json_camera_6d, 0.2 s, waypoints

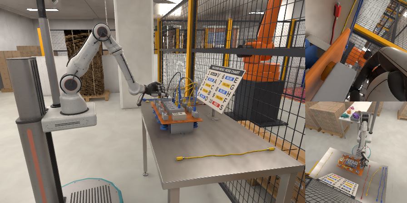R 121 -53 1414, 98 19 3, 2 -25 97, 0, tips 25 51 154, 27 78 157, 9 64 89, -14 61 80, -31 59 73. Base. Camera 1368, -1 -96 -28
{"arm": {"position": [0.121, -0.053, 1.414], "rotation": [-0.194, 0.950, 0.245, 0.019, -0.246, 0.969], "gripper": 0.000, "thumb": [0.025, 0.051, 0.154], "index": [0.027, 0.078, 0.157], "middle": [0.009, 0.064, 0.089], "ring": [-0.014, 0.061, 0.080], "little": [-0.031, 0.059, 0.073]}, "base": [0.000, 0.000, 0.000]}

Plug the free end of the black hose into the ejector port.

{"arm": {"position": [0.118, -0.047, 1.414], "rotation": [-0.197, 0.949, 0.245, 0.019, -0.246, 0.969], "gripper": 0.000, "thumb": [0.028, 0.074, 0.141], "index": [0.030, 0.058, 0.143], "middle": [0.009, 0.064, 0.090], "ring": [-0.015, 0.062, 0.079], "little": [-0.030, 0.059, 0.073]}, "base": [-0.001, 0.000, 0.000]}
